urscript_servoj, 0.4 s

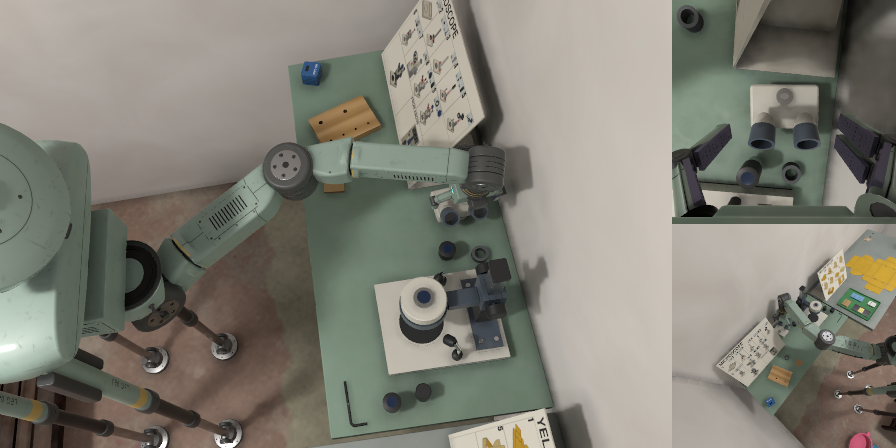R joints -35 101 95 53 92 98 -111, 883 169 94, -2 26 -97, 100 9 0, 120. Torso joints 599. Base. Camera 647 -413 1295, -4 43 -90, 99 -12 -10
servoj([-0.6189, 1.7691, 1.6581, 0.9165, 1.6068, 1.7172, -1.9348])
rq_move(1)
set_torso([0.599])
set_base([0.000, 0.000, 0.0000])

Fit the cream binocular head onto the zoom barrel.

servoj([-0.6479, 1.6956, 1.6640, 0.9436, 1.6599, 1.6637, -1.9432])
set_base([0.000, 0.000, 0.0003])
